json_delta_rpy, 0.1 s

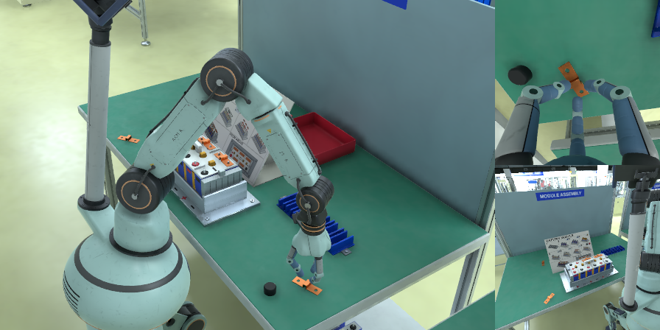R 256 -314 43, 0 0 -100, 75 -66 0, 25, tips 0 -21 147, 18 10 147, -17 10 147. Base. Camera -502 -1191 1153, 45 70 -56, 84 -54 0

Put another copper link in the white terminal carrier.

{"arm": {"position": {"x": -0.8, "y": 0.4, "z": -5.9}}}
